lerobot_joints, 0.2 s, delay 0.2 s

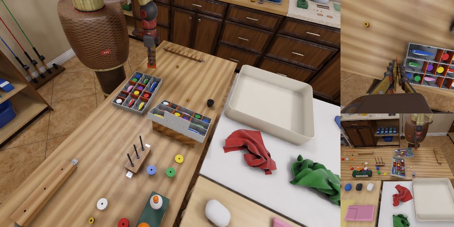R joints -33 13 50 103 1 13 -24, 371 228 106, 0 0 -100, 83 -55 0, 2. Torso joints 419. Base. Camera 1139 -46 707, -52 29 -81, 43 90 5
{"j1.pos": -33.4, "j2.pos": 13.4, "j3.pos": 50.3, "j4.pos": 103.3, "j5.pos": 1.4, "j6.pos": 12.7, "j7.pos": -24.4, "grip.pos": 1, "t1.pos": 418.5, "forward.pos": 0.0, "left.pos": 0.0, "turn_left.pos": 0.0}

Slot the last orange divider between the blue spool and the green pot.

{"j1.pos": -21.1, "j2.pos": 11.7, "j3.pos": 52.4, "j4.pos": 107.2, "j5.pos": -0.9, "j6.pos": 8.3, "j7.pos": -22.7, "grip.pos": 0, "t1.pos": 418.5, "forward.pos": -0.1, "left.pos": 0.1, "turn_left.pos": 0.0}
